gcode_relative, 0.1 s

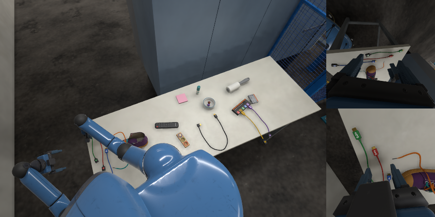R 644 -132 97, -1 0 -100, -45 -89 0, 56. L 627 104 179, 8 -48 -87, 82 -47 34, 94. Base. Camera -31 -126 1250, 35 -34 -87, -75 -66 -4

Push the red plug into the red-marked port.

T1 G91 G1 X0.2 Y1.1 Z-4.2 A-0.1 B0.0 C1.5 S56.1
